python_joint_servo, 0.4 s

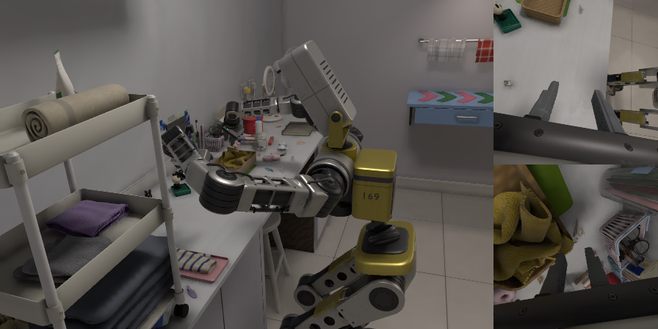R joints 110 45 -120 61 77 -71 -54, 618 -479 864, 34 -46 -82, 87 -19 46, 28. L joints 120 52 -104 97 140 -72 -50, 434 126 972, -4 -65 -76, -100 2 3, 50. Torso joints 236. Base. Camera -159 1219 1492, 35 -86 -37, -93 -36 -6
right.servo_j([1.927, 0.785, -2.096, 1.061, 1.345, -1.235, -0.938])
right.gripper.move(0.028)
left.servo_j([2.092, 0.907, -1.811, 1.690, 2.450, -1.255, -0.865])
left.gripper.move(0.050)
torso.move(0.236)
base.move(0.000, 0.000, 0.000)

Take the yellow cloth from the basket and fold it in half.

right.servo_j([1.865, 0.750, -2.081, 0.955, 1.358, -1.187, -0.986])
